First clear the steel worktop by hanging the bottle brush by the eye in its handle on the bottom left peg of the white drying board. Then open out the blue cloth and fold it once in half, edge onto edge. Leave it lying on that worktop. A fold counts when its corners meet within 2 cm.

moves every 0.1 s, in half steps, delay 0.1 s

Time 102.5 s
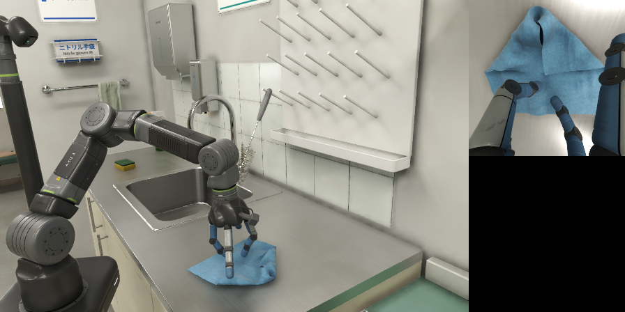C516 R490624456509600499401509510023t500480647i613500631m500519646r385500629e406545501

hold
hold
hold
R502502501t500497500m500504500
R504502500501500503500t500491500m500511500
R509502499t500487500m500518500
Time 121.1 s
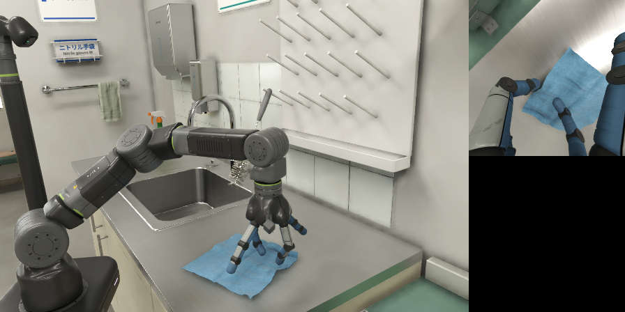C516 R512612435500600500434500575036t500474647i614500629m500526647r386500630e434559482

R509498495500490500500
hold
hold
hold
R486502514500498500500t500505500m500495500
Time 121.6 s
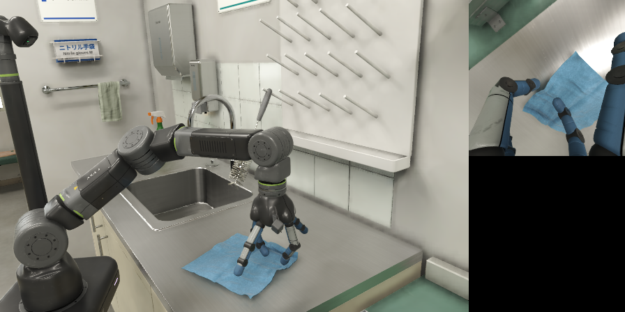C516 R513612434500600500430500571036t500474647i614500629m500526647r386500629e435559481

R470506531500496500500
R448508555t500503500m500498500e452478565
R430512571500494500500t500504499i499500501m500494498r501500500e434472579
R417514583t500502500i501500500m500498500r500500499e418470586
R413514588500494500500t500504498i499500501m500494498r501500500
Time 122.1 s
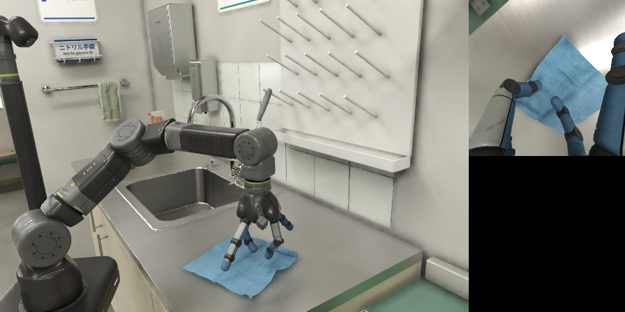C516 R502614445500600500428500569023t500480646i615500629m500519646r387500630e424555494

R413514588500494500500t500500501i500500499m500501501r498500499
R412514590t500499501r499500500
R413516588499494502500t500499501i503500497
R416514585i502500498
R429512570499494502500
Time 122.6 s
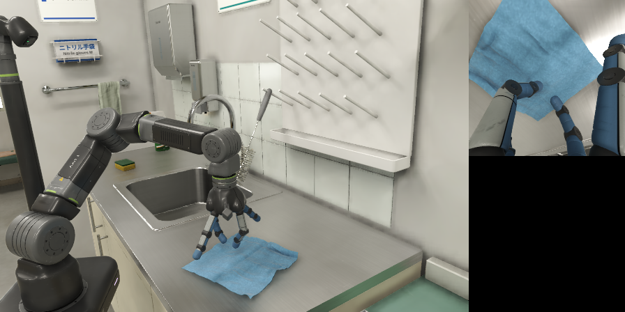C516 R483617465501600500425501566024t500480647i611500632m500520647r385500629e403549508

R446508554
R468506532
Ri503500498
hold
Ri504500496
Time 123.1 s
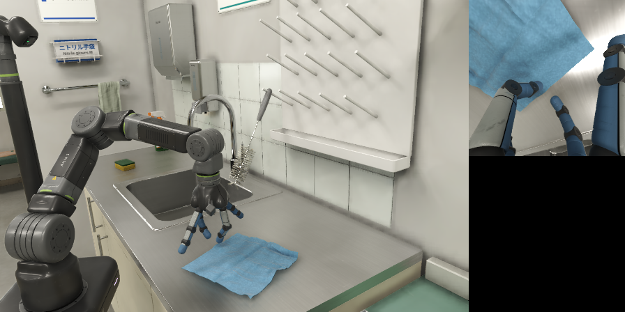C516 R476618472500600500424500565024t500480647i612500632m500520647r386500629e394549512

hold
hold
R500514500500498500500
R499526502
R499538502
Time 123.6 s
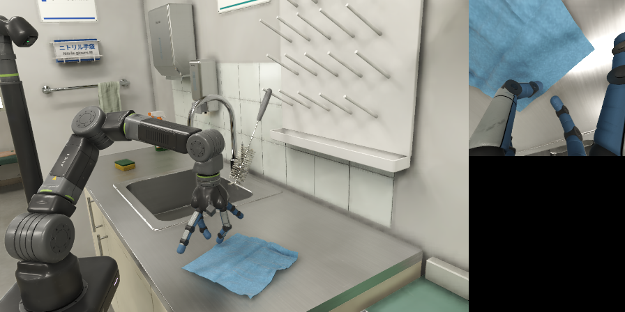C516 R476620472500600500423500564024t500480647i614500629m500520647r386500629e394549512

R497538501
R497532501
R499524502
R499514502
hold
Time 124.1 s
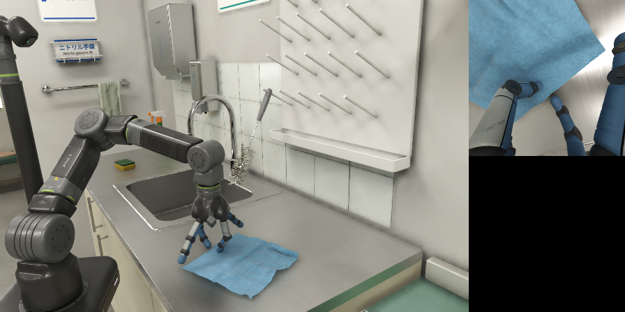C516 R476627472500600500423500564024t500480647i614500629m500520647r386500629e395550513

R500502500
hold
hold
hold
R500502500t500499500
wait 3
Rt500502500m500497500
Rt500505500m500495500
Rm500495500
Rt500505500m500494500
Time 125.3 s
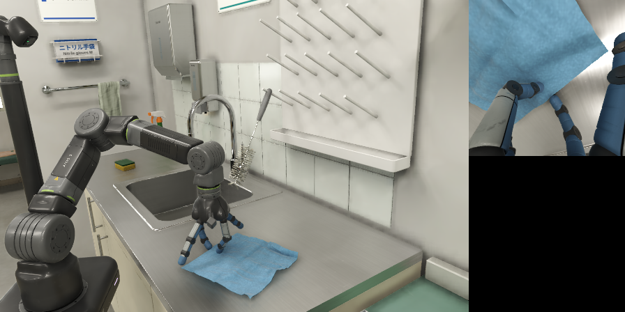C516 R476627472500600500423500564016t500484646i614500629m500516647r386500629e395550513

Rt500504500m500494500
Rt500504500m500494500
Rt500504500m500494499
Rt500505500m500494499
Rt500505500m500494500
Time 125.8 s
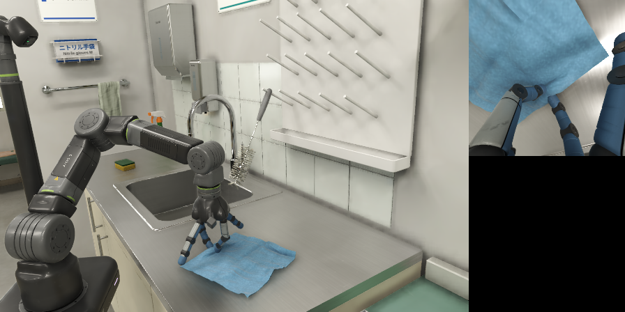C516 R476627472500600500423500564005t500489647i614500629m500511647r386500629e395550513

Rt500501499m500493499
Rt500505498m500493497
Rt500509496i497500503m500489493r502500502
Rt500513494i494500505m500485490r506500505
Rt500512493i494500505m500483489r508500506
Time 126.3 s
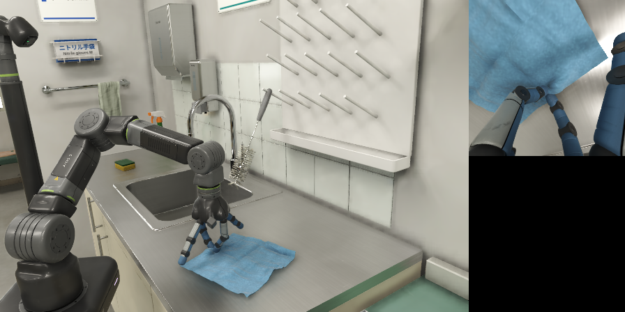C516 R476627472500600500423500564000t500493647i612500631m500506647r388500631e395550513

Ri494500505m500483490r507500506
Ri494500505r506500505
Ri493500505r507500504
Ri493500504
Ri493500504r503500502
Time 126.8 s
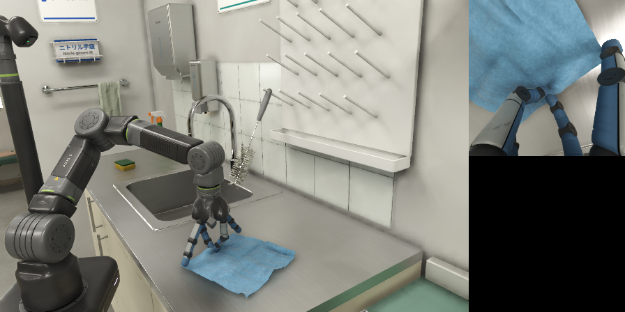C516 R476627472500600500423500564000t500493646i602500639m500506647r401500641e395550513

Ri493500504
R501498498i493500504
R504484495i493500504
R511464489
R522446483t500509495i497500501m500486491
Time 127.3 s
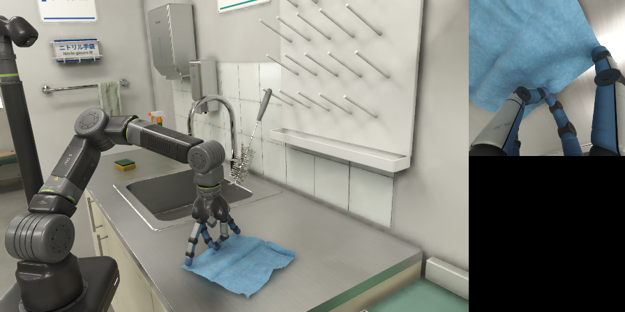C516 R477625472500600500423500564000t500495645i592500644m500504646r402500642e395550512

R529436475
R541436467i498500500
R546442460
R555456455
R556468451
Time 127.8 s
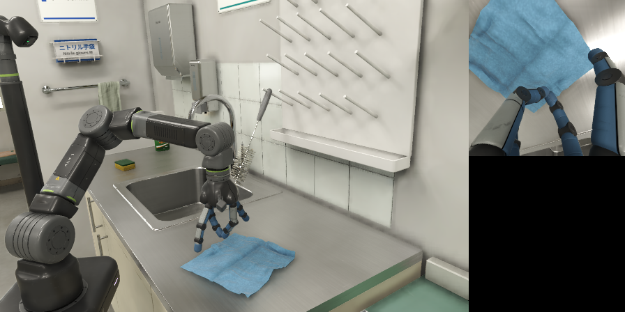C516 R485612465500600500423500564000t500494646i589500645m500505646r402500642e403548506

R555480453t500507496i497500502m500489493r499500499
R547486458t500501499i499500501m500497498
R532492474i505500498m500497498r495500496
R516496487i510500495m500497498r491500494
Ri510500495r490500493
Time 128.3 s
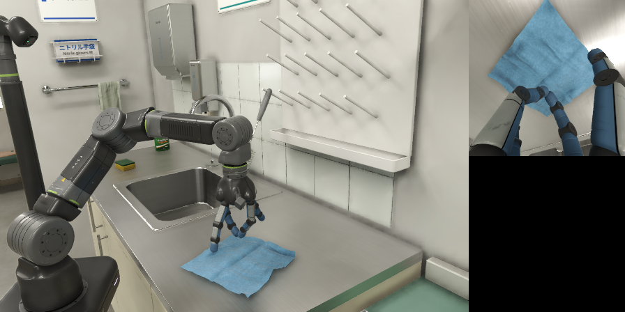C516 R494609457500600500423500564000t500493646i593500644m500506646r402500642e413549500

Ri508500496r491500494
Ri505500497r493500495
R497502501t500501499i504500498m500497498r496500497
R487506510t500496499i505500497m500503499r496500497
R477514521t500487501i510500493m500513501r496500497
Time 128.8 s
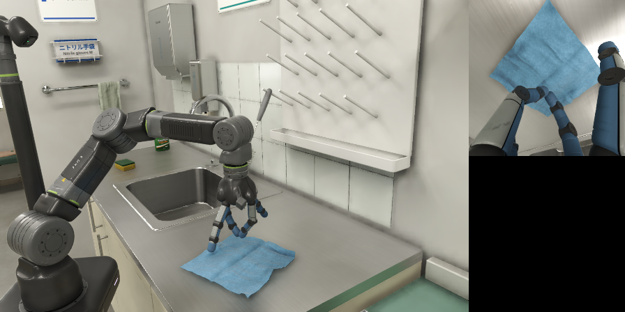C516 R494609457500600500423500564000t500492646i603500638m500506646r395500637e413549500

R457524537t500482501i510500492m500519501e458500535
R442536548i509500492m500517501r496500496
R431542559r496500496
R429542558
R441534550m500501500r494500494
